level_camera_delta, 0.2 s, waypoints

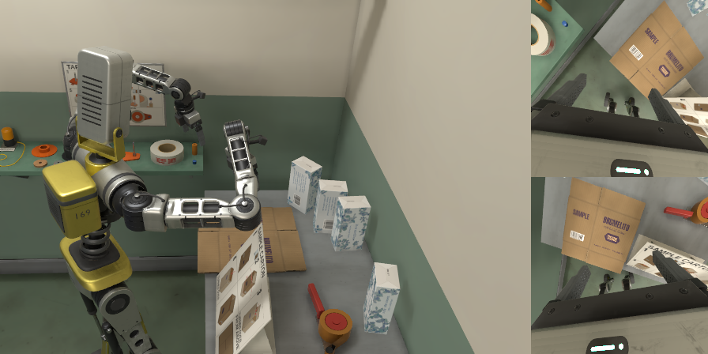R 1 997 1440, 21 97 15, 60 0 -80, 110. L -204 996 1713, 21 97 16, 61 0 -79, 110. Base. Camera 1400, 4 56 83, 100 -7 0

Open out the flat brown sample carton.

R499499499500500500500 L499499499500500500500 B518501527
